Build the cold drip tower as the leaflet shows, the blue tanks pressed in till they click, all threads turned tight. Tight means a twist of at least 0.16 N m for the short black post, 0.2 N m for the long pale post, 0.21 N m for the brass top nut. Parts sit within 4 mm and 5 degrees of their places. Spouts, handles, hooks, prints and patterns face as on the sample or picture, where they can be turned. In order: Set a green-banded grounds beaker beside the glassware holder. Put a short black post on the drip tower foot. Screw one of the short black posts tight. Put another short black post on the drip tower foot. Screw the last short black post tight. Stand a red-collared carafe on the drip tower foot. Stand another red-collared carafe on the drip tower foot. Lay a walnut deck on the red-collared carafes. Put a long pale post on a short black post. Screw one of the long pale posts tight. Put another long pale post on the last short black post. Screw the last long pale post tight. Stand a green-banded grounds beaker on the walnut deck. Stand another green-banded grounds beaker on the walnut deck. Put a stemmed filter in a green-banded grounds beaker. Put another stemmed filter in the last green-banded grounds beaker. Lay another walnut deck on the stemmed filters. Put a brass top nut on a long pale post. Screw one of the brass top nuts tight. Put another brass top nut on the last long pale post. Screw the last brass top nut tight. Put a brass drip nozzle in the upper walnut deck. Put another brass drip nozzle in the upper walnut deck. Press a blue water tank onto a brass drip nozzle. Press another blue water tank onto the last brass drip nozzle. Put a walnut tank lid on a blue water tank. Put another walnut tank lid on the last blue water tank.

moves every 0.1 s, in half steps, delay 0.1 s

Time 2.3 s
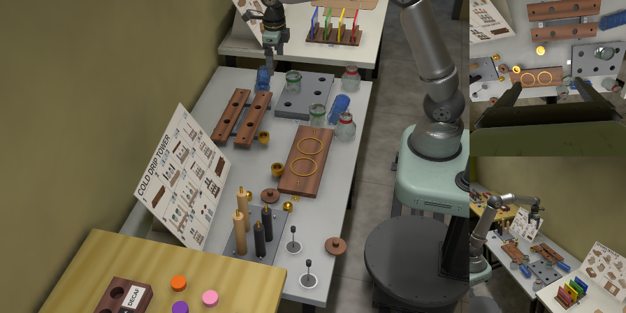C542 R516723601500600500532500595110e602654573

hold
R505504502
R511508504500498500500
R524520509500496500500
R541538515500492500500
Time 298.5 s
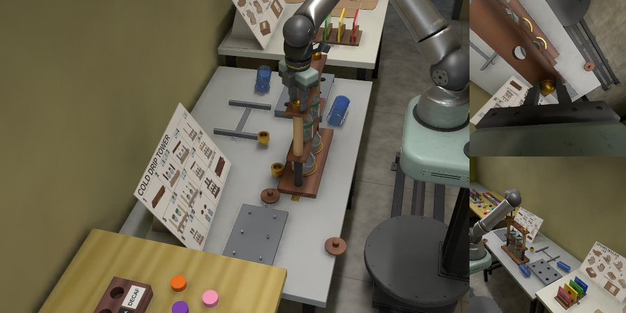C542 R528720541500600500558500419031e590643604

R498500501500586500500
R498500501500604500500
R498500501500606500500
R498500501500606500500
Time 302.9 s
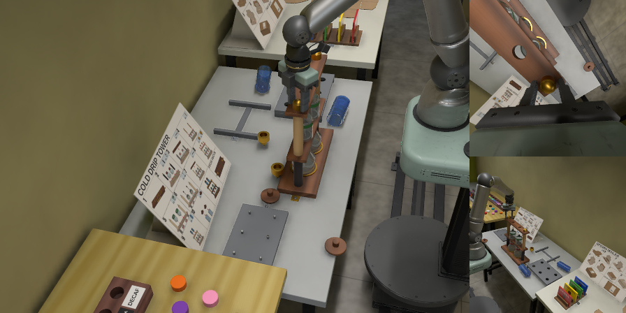C542 R528720541500600500573500431041e607621559

R501500502500402500500
R500500500500402500500e496502517
R499500498500402500500
R498500501500402500500
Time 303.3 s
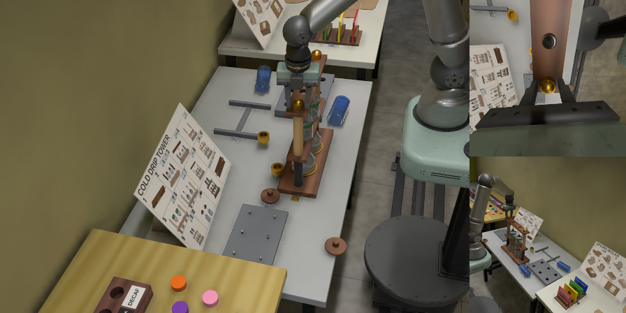C542 R528720541500600500600500499041e606621562

R500500500500404500500
R500500500500404500500
R500500500500402500500
R500500500500402500500
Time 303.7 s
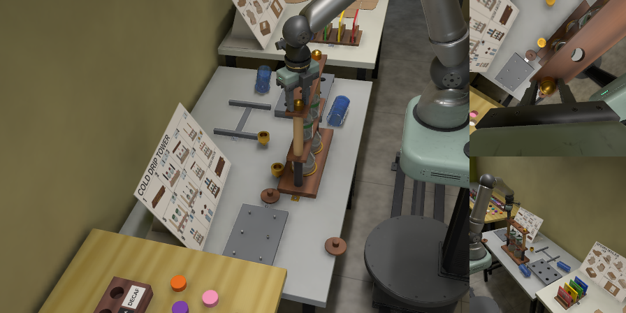C542 R528720541500600500574500567041e606622564

R500500500500404500500
R500500500500404500500
R500500500500402500500e495504519
R500500500500410500500
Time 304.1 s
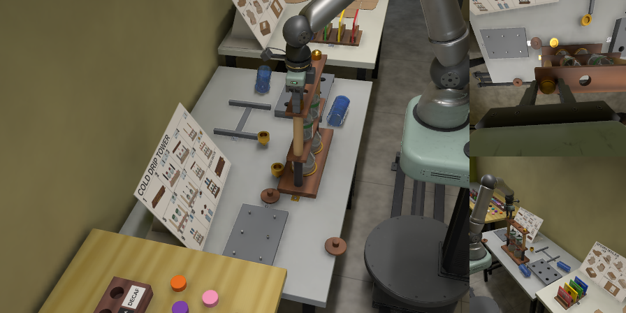C542 R528720541500600500509500600041e605622567

R500500500500444500500
hold
hold
R501500502500500500460
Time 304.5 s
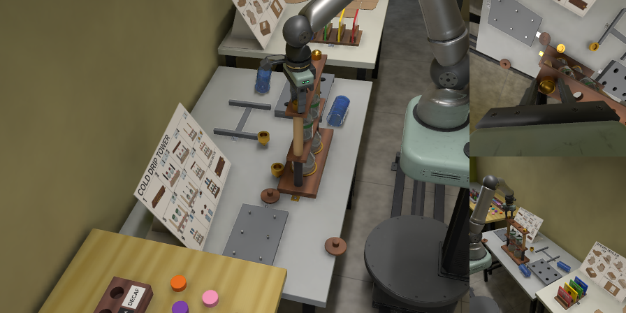C542 R528720541500600500474500597041e605622569

hold
hold
hold
R501500502500508500500
R501500502500546500500
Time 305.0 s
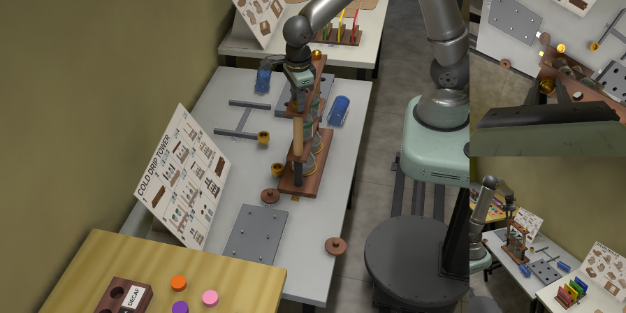C542 R528720541500600500475500597030e605622568

R498500501500590500500
R498500501500610500500
R498500501500614500500
R500500500500612500500
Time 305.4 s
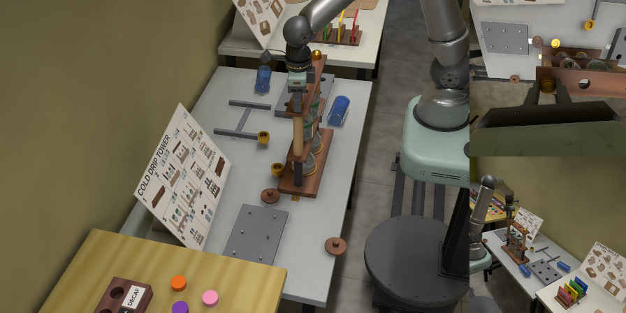C542 R528720541500600500537500593031e606622565

R500500500500606500500
R500500500500566500500
R500500500500524500500
hold
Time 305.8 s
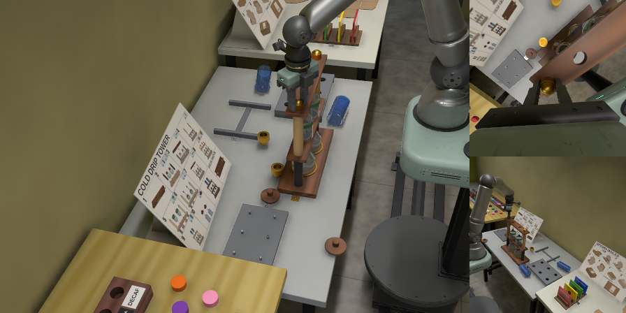C542 R528720541500600500582500557031e606622563

hold
R500500500500504500516
hold
hold
